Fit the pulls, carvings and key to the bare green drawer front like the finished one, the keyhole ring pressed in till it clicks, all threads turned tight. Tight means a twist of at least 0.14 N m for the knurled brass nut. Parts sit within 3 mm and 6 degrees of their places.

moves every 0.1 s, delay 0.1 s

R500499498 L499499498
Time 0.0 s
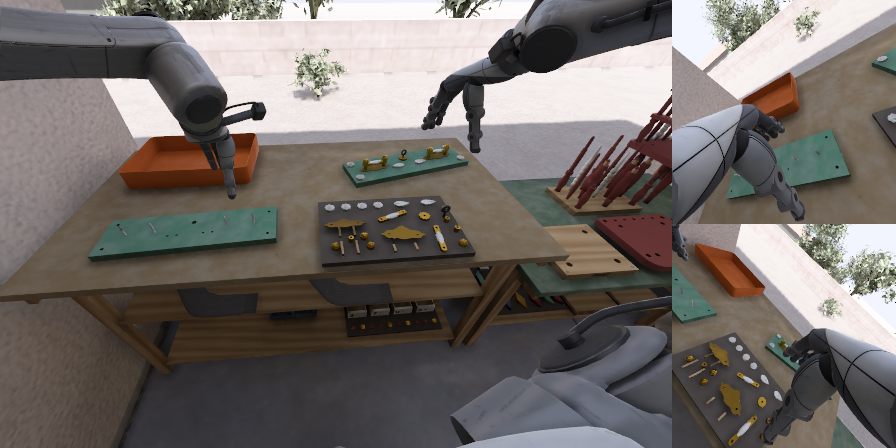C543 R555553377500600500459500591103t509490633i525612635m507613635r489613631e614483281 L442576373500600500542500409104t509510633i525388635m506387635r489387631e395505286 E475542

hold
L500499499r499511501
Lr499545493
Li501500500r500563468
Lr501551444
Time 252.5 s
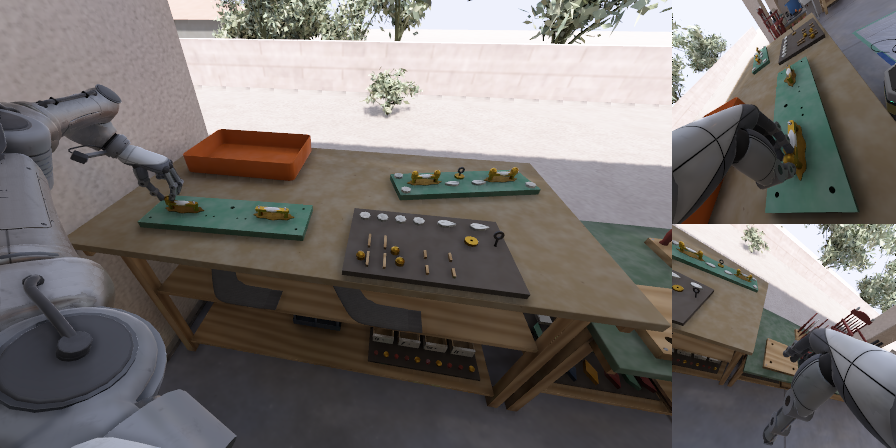C539 R652554270500600500549500587103t509490633i525612635m507613635r489613631e610485166 L377602411501600501402501479012t516465634i525436635m506438634r489454560e386535333 E529539

Lt499488496
Lt498488497
Lt499490497m501502499
L501499498499496500500t499496499i499502500m500501500
L501498498499490500500t500500499i500499500m500499500
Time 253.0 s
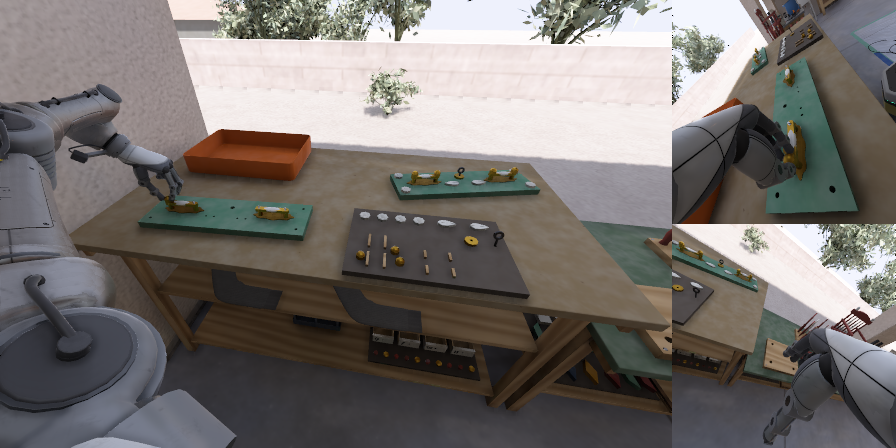C539 R652554270500600500549500587103t509490633i525612635m507613635r489613631e611485166 L377602411501600500403501477012t516465634i526436635m506438634r489454560e386535332 E529539

L501498498500481501500t500500499
L500498498500472501500t500500499i500499500m500498500
L499498498500462500500i500498500
L499499498500454501500t500502500i500497500m500497500
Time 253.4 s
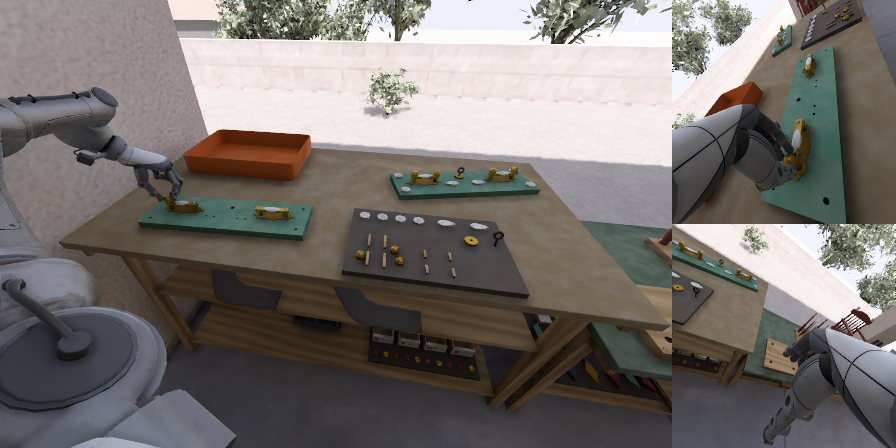C539 R652554270500600500549500587103t509490633i525612635m507613635r489613631e610485166 L377601411500600499419499442015t516466633i526434635m506437634r489454560e377527320 E529539

L499499498501455501500t499503501i500497500m500497500
L500499498502462500500t500502501
L500499499502466500500
L501498499502467501500i500499500m500498500r500501502
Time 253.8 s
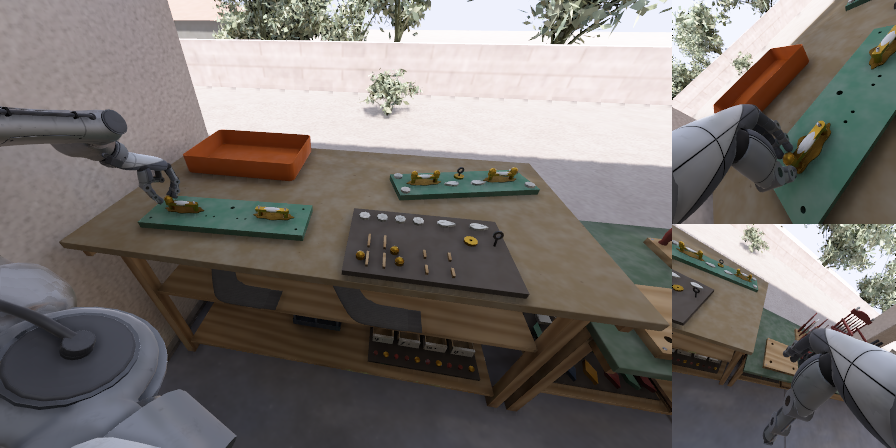C539 R652554270500600500549500587103t509490633i525612635m507613635r489613631e610485166 L377602411500600498465498406020t515469634i526431635m506434634r489454560e371520307 E529539

L502497499502468501500m500497500r500502504
L502497499502469500500r500501504
L502498500502469500500i500499500m500498501r500501505
L501499500501468500500m501499501r500501506
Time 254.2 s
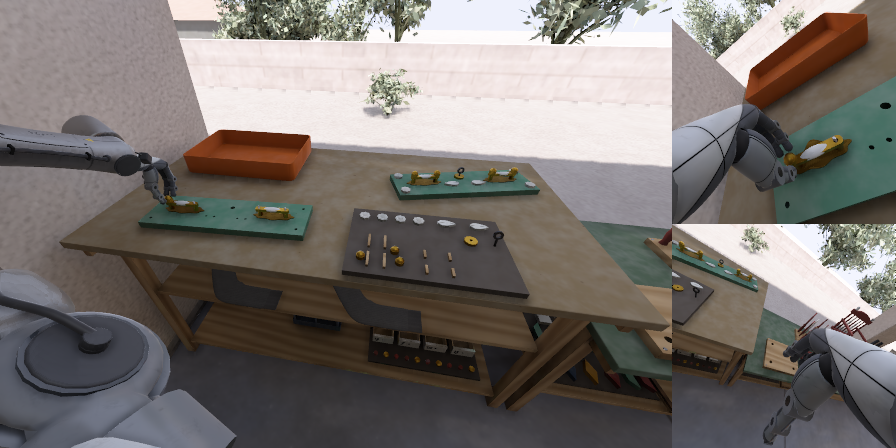C539 R652554270500600500549500587103t509490633i525612635m507613635r489613631e610485166 L377601411500600499512499401022t515469634i526430635m506431635r489456565e371518304 E529539

L501500499501472500500t500501500
L501501499501479500500m500499500r500500503
L502502499501486500500r500500502
L501501499500491500500
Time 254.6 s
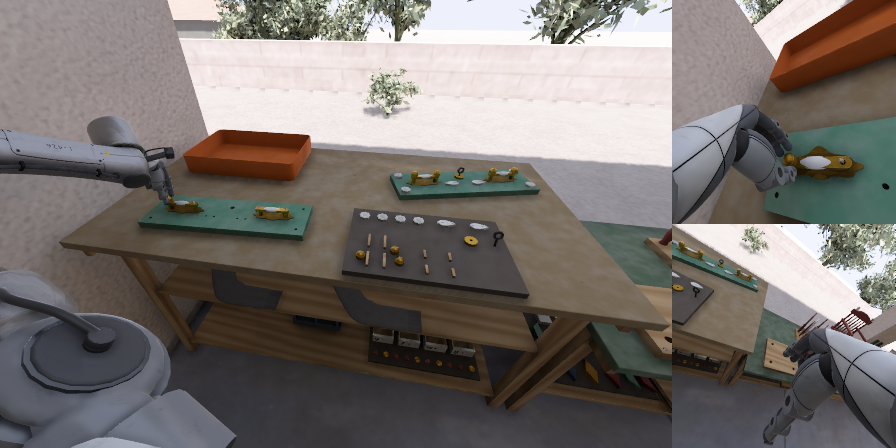C539 R652554270500600500549500587103t509490633i525612635m507613635r489613631e610485166 L377602411500600500543500410024t515470634i526430635m506429635r489456571e371519306 E529539

L500500499500495500500
hold
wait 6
L501498498
hold
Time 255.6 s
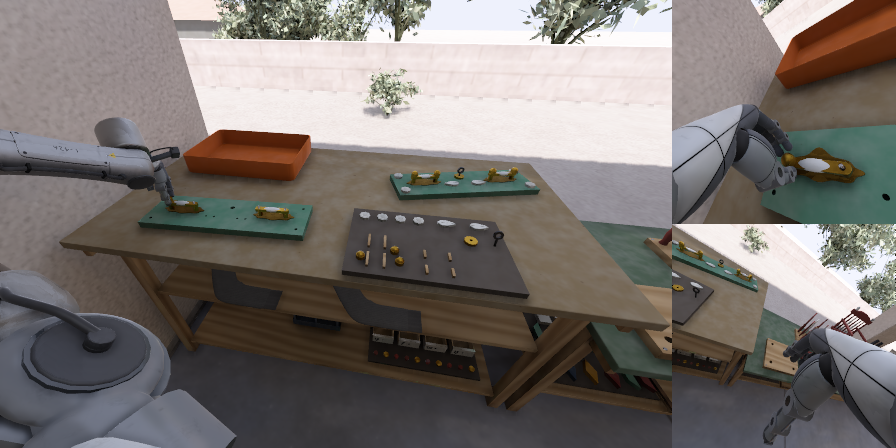C539 R652554270500600500549500587103t509490633i525612635m507613635r489613631e610485166 L377603411500600500547500412024t515470634i526430635m506429635r489456571e371519307 E529539

L501498498
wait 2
Lt500499500m500501500
Lt501495500i500504500m500505500
hold
Li500504500m500505500
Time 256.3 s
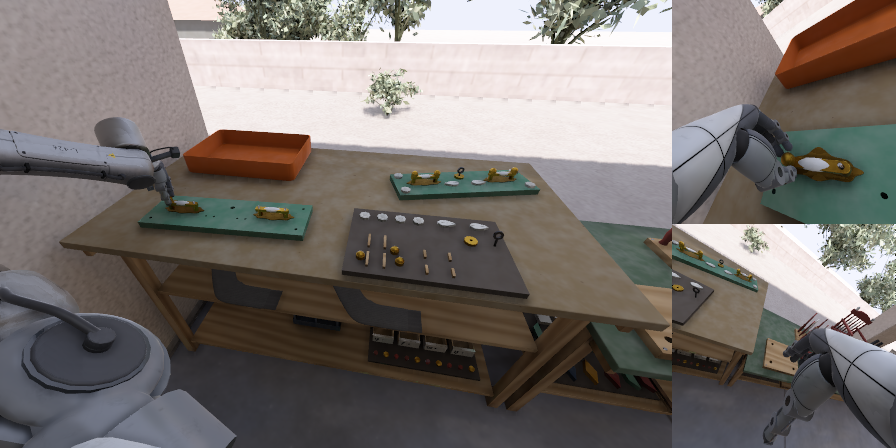C539 R652554270500600500549500587103t509490633i525612635m507613635r489613631e610485166 L378602411500600500547500412019t516467634i526432635m506432635r489456571e371519306 E529539

Lt501497500i500504500m501505500
Lt500499500i500504500m501500500
Lt500496499i499502500m500503499
Lt501484495i498506498m499508496r500500498
Lt503474490i498511496m499514494r500500497
Lt502480493i499509496m499510495r500500497
Lt502480492i498510496m500511495r500500497
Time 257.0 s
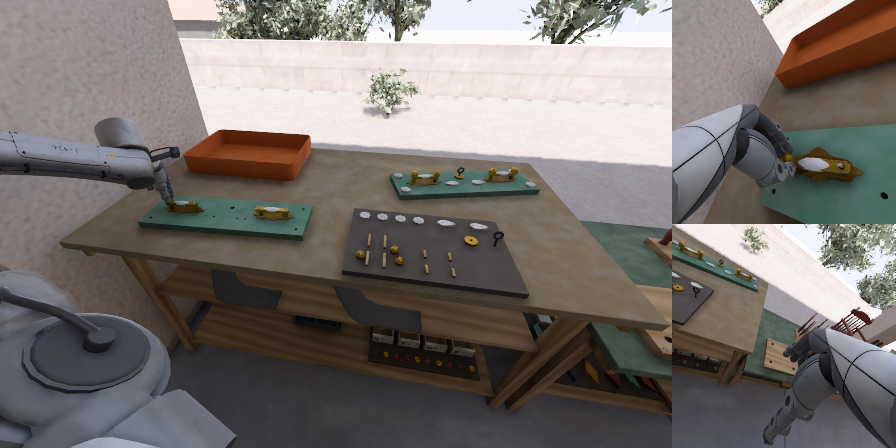C539 R652554270500600500549500587103t509490633i525612635m507613635r489613631e610485166 L378602411500600500547500412011t516463634i526436635m506436635r489456568e371519306 E529539

Lt502480493r500500497
Lt502480493r500500497
Lt502480493r500499497
Lt502480493r500499497
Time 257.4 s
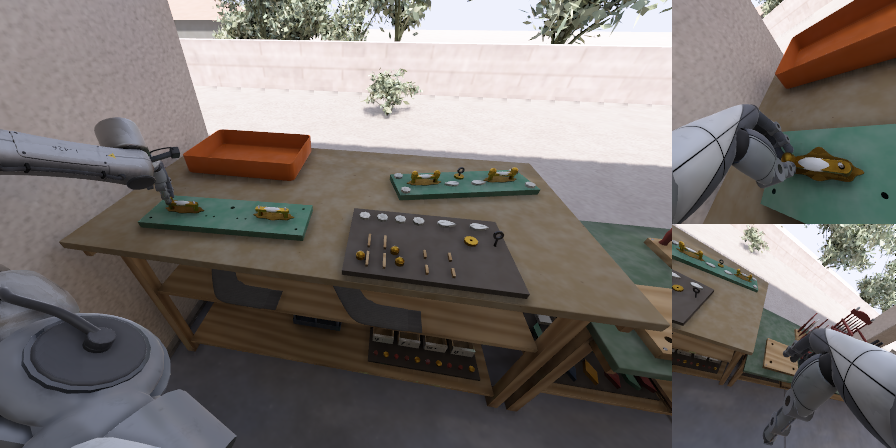C539 R652554270500600500549500587103t509490633i525612635m507613635r489613631e610485166 L378602411500600500547500412011t516463634i525436635m507436635r489456565e371519306 E529539

Lt502480493r500499497
L501499499500502500500t502480493r500499497
L501499499500512500500t502480493
L501499499500523500500t502478492m499511495r500499499
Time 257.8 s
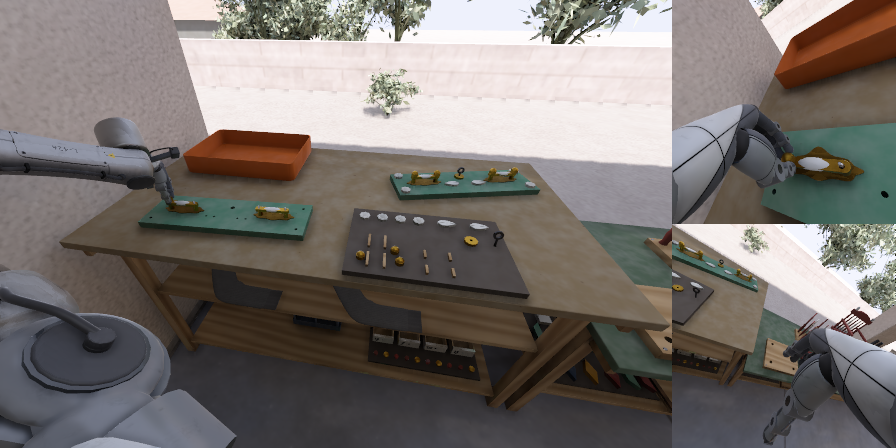C539 R652554270500600500549500587103t509490633i525612635m507613635r489613631e610485166 L378602411500600500541500409011t516463634i525436635m507436635r489455561e371519306 E529539

L501499499500529500500t502477491i498511496m499512495r500499499
L501499499500530500500t502475491i498512496
L500499499500530500500t502473489i498514495m500513494
L501499499500528500500t502472488i498515495m500514494
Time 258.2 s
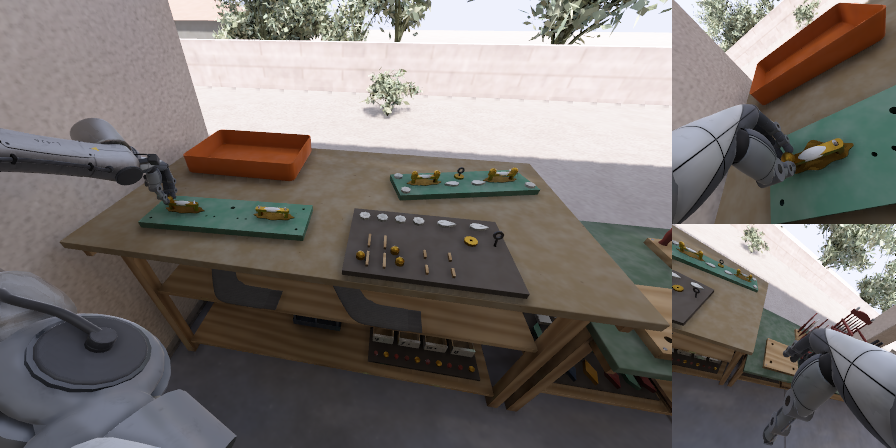C539 R652554270500600500549500587103t509490633i525612635m507613635r489613631e611485167 L378602411499600500499500400011t516462634i525435635m506436635r489454560e371518305 E529539

L501499499500518500500t502472488m500514493
Lt502472488
L502499499500502500500t502471487
Lt502471487
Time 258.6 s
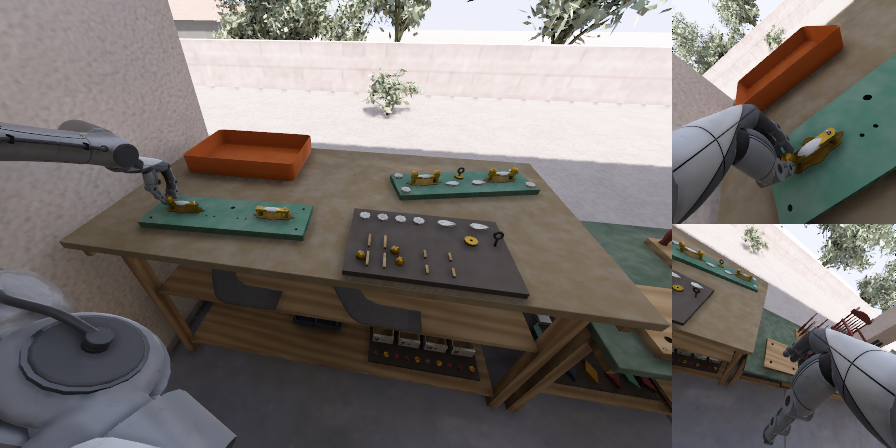C539 R652554270500600500549500587103t509490633i525612635m507613635r489613631e611485167 L378602411499600500484500401010t516463634i525436635m506437635r489454560e371518305 E529539

Lt502472487
L501499499500500500500t502472488
Lt502472488
Lt502472488
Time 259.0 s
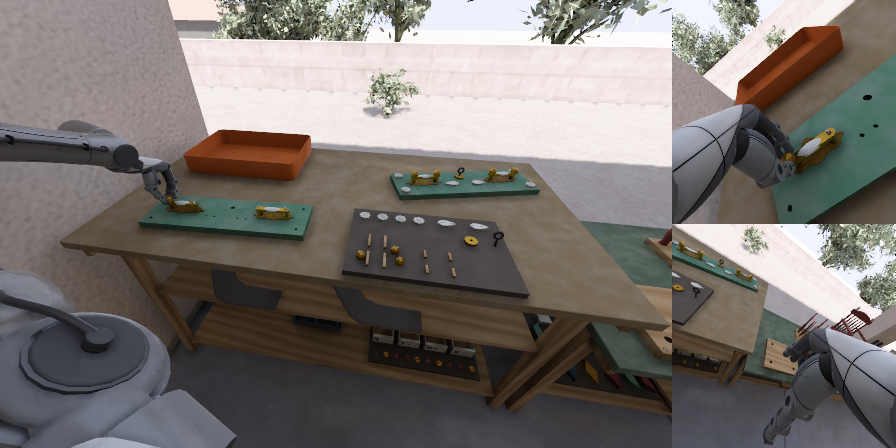C539 R652554270500600500549500587103t509490633i525612635m507613635r489613631e611485167 L377602411500600501484501401010t516463634i525436635m506437635r489454560e371518305 E529539

Lt502472488
Lt501475490i498512495m500511494
Lt500489497i499505498m500505498
Lt500501500i500499500m500499500
hold
Li500499500m500499500
Lt500500499i500499500m500499500
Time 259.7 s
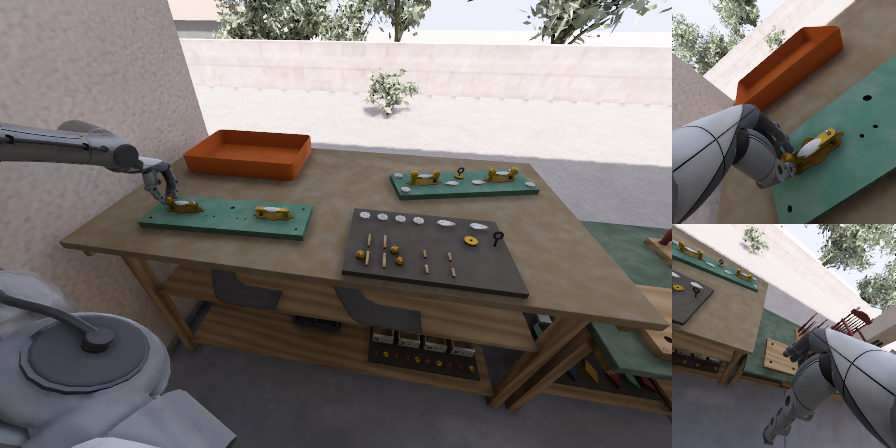C539 R652554270500600500549500587103t509490633i525612635m507613635r489613631e611485166 L378602411500600501484501401014t516465634i526434635m505435635r489454560e371518305 E529539

Lt500501500i500498500m500497500
Lt499504500i500495500m500494500r500501502
L500498499t499505500i500496500m501494500r500501506
Lt499503500r500501506
Lm501499500r500501506
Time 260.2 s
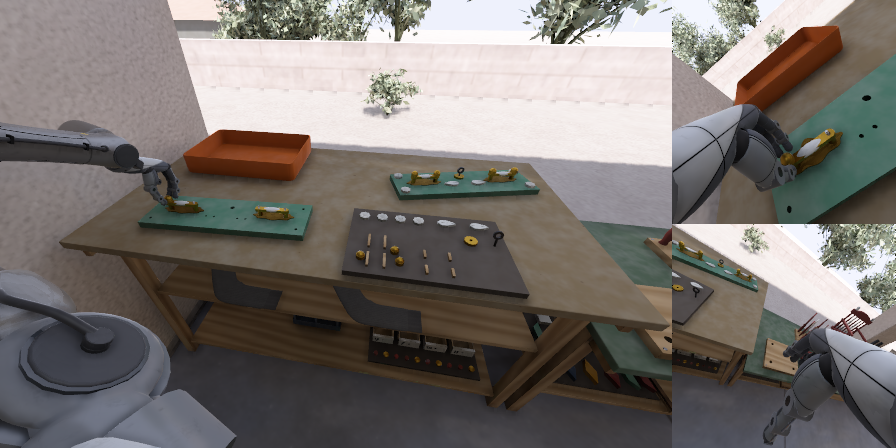C539 R652554270500600500549500587103t509490633i525612635m507613635r489613631e610485166 L378602411500600501483500401024t515470634i526430635m506429635r489455564e371518305 E529539

Lr500501505
Lr500501504
L500498499500497500500m500501500r500501503
L499498500500492500500
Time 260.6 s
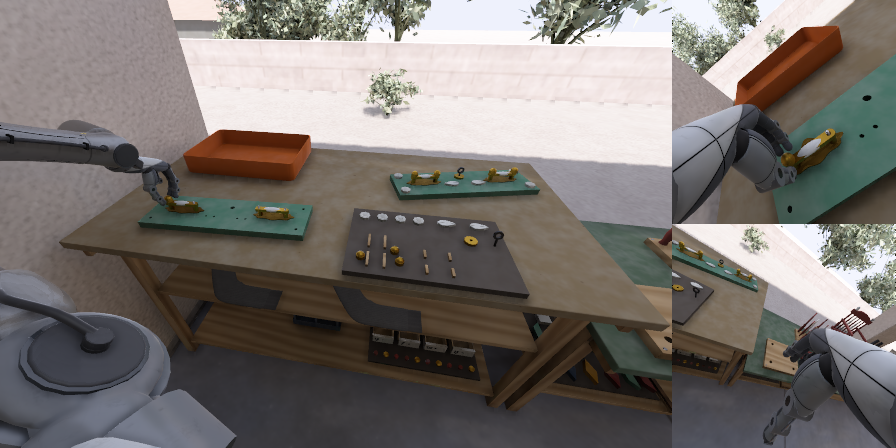C539 R652554270500600500549500587103t509490633i525612635m507613635r489613631e610485166 L378602411500600500484500401025t515470634i526430635m507429635r489456570e371518305 E529539

L499498500500483500500
L500498499500475500500
L501499499500471500500
L501499499501471500500
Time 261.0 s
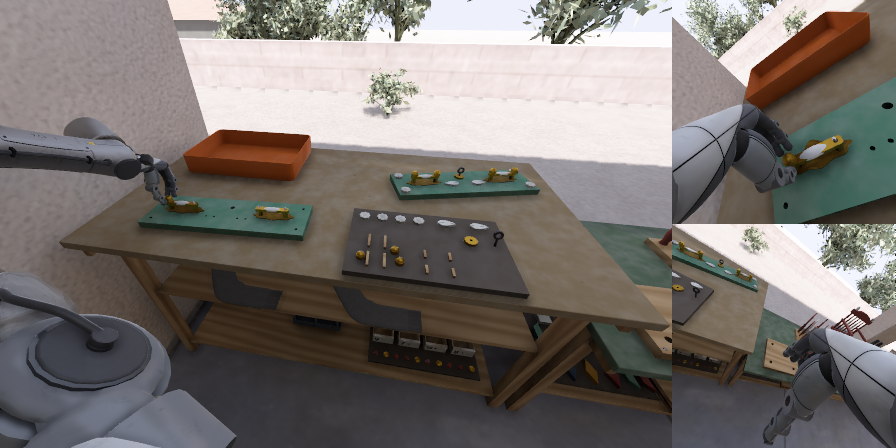C539 R652554270500600500549500587103t509490633i525612635m507613635r489613631e610485166 L377602411500600499512499401024t515470634i526430635m507430635r489457571e371517305 E529539

L501499499501476500500
L501499499501482500500
L501499499500488500500
L500499499500493500500
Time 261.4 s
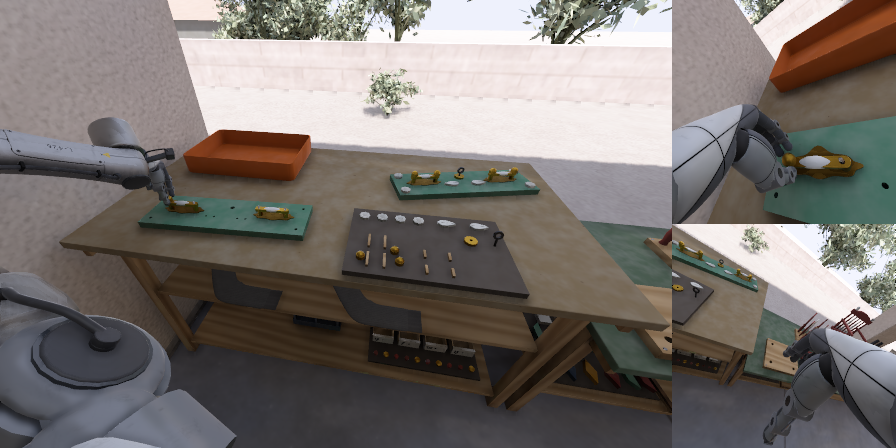C539 R652554270500600500549500587103t509490633i525612635m507613635r489613631e610485166 L378602411500600500543500410024t515470634i526430635m507430635r489457571e371519306 E529539

L500499499500496500500
hold
hold
hold
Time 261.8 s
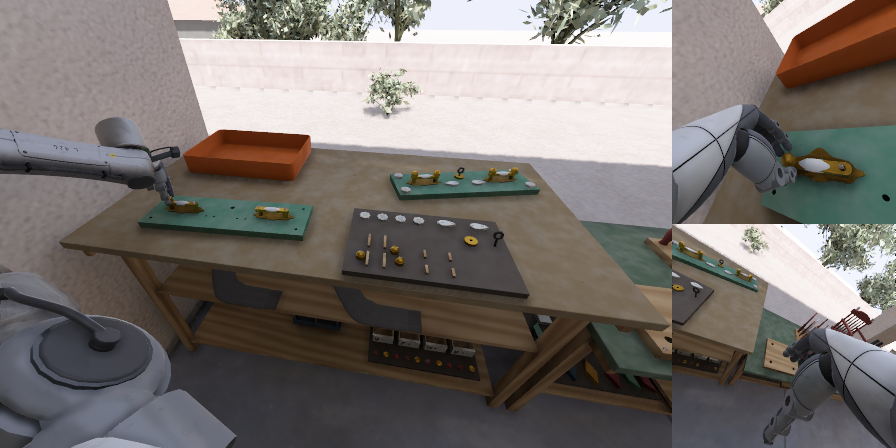C539 R652554270500600500549500587103t509490633i525612635m507613635r489613631e610485166 L377602411500600500548500412024t515470634i526430635m507430635r489457571e371519307 E529539

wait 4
L500499498
L501499498
hold
hold
hold
Lt500498500i500503500m500503500
Lt501496500i500505500m500505500
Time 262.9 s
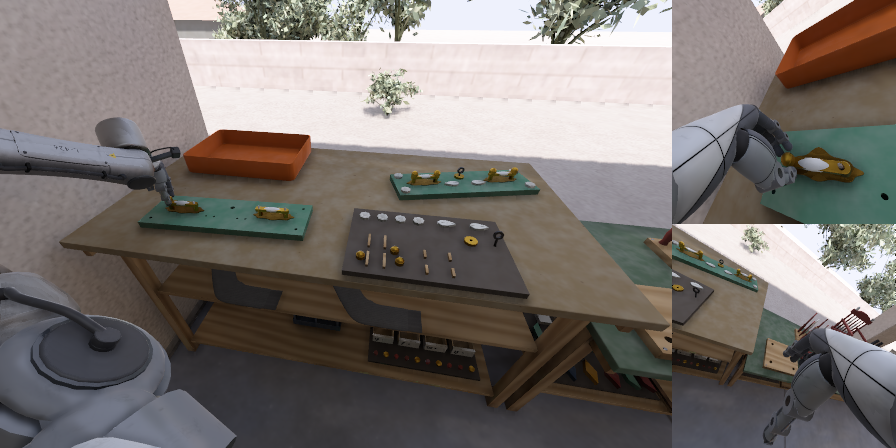C539 R652554270500600500549500587103t509490633i525612635m507613635r489613631e610485166 L378602411500600500548500412023t515469634i526430635m507430635r489457571e371519307 E529539

hold
Lt500497500i500505500m500505500
Lt500497501i500505500m501500500
Lt500501501i500501500m500501500
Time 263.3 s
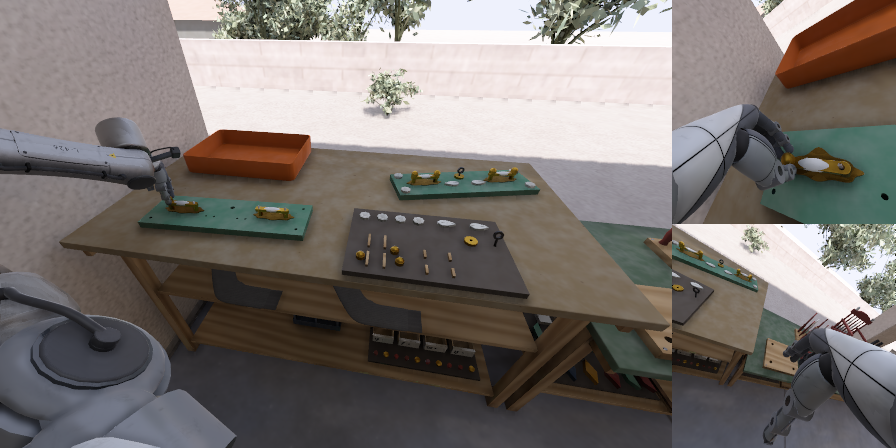C539 R652554270500600500549500587103t509490633i525612635m507613635r489613631e610485166 L378602411500600500548500412016t516466635i526436636m507434636r489457571e372519307 E529539

Lt501490497i499505498m500506497r500500499
Lt502480492i498509496m499511495r500500497
Lt501483494i498508497m499509496
Lt501481493i498509497m499510496r500500497
Lt501482494r500500497
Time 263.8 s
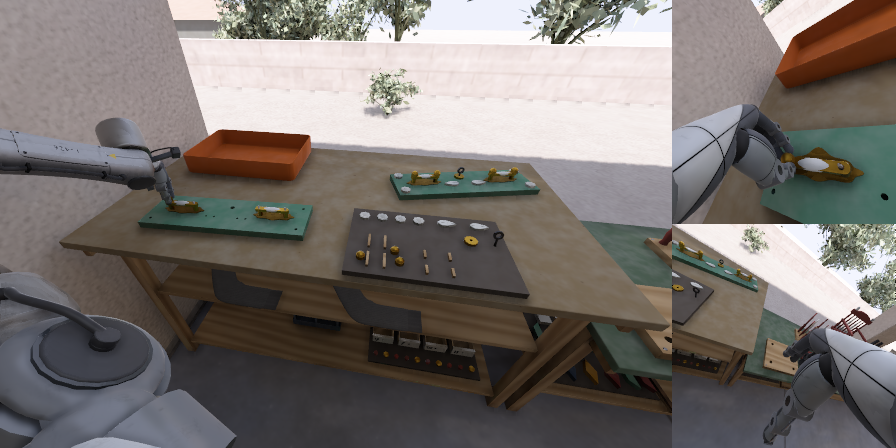C539 R652554270500600500549500587103t509490633i525612635m507613635r489613631e610485166 L378603411500600500548500412012t516464634i525436635m506435635r489457568e371519307 E529539

Lt501482494r500500497
Lt501482494r500499497
Lt501482494r500499497
L500498499500507500500t501482493r500499497
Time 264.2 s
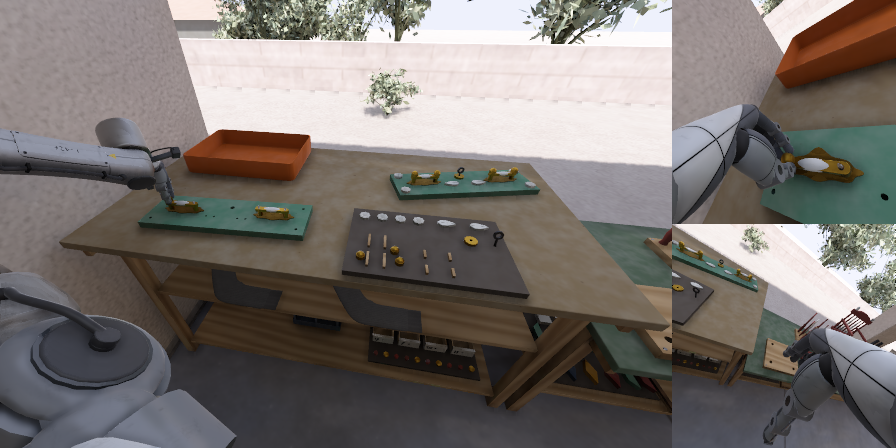C539 R652554270500600500549500587103t509490633i525612635m507613635r489613631e610485166 L378603411500600500548500412012t516464634i525436635m506436635r489456564e371519307 E529539

L500499499500519500500t501482493m500509496r500499497
L500499498500527500500t501482493
L500498498500529500500t501480493i499510496r500499498
L500498499500530500500t501478492i498513495m500510496r500498499
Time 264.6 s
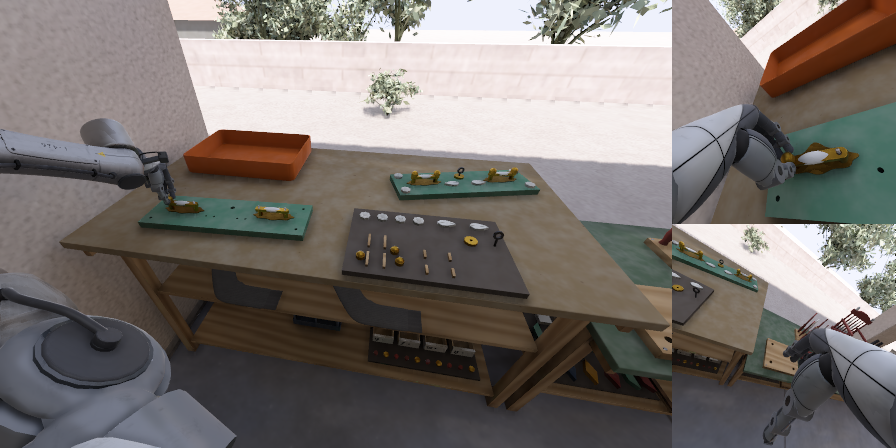C539 R652554270500600500549500587103t509490633i525612635m507613635r489613631e611485166 L378603411499600500516500401011t516463633i526435635m506437634r489455561e371517305 E529539

L500499499500530500500t501476490i497515494m500511495r500499499
L502498499500523500500t501475490i497515494
L502498499500512500500t501475490i497516494
Lt501475490
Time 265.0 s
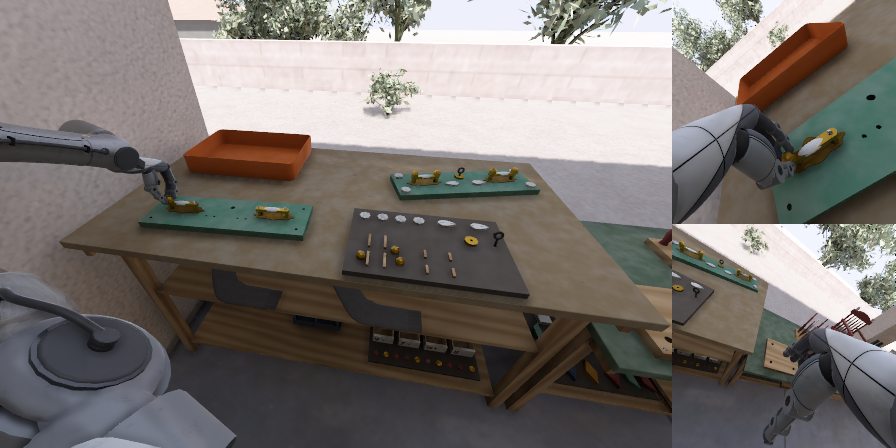C539 R652554270500600500549500587103t509490633i525612635m507613635r489613631e611485166 L377603411500600500484500401010t516463633i526435635m506439634r489453560e371518305 E529539

L503498499500501500500t501475490
Lt501475489
L501498499500500500500t501475489
Lt501475489
Lt501475490
L501498499t501475490i497517493
Lt500485495i498510497m500505498
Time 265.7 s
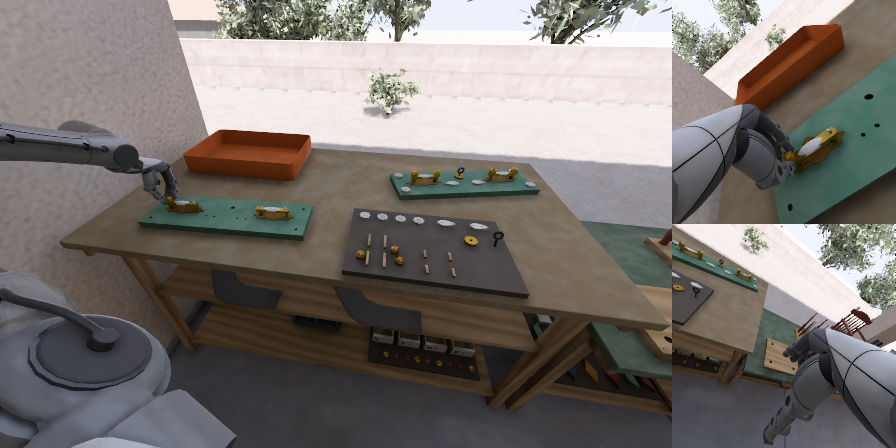C539 R652554270500600500549500587103t509490633i525612635m507613635r489613631e611485166 L377603411500600500484500401011t516463633i526434636m506439634r489453560e371518305 E529539

Lt500497499i500502499m500501499
Lt500501500i500499500m500499500
hold
Li500499500m500499500
Lt500500499i500499500m500498500
Lt500502500i500497500m500496500
Lt500503500m500496500
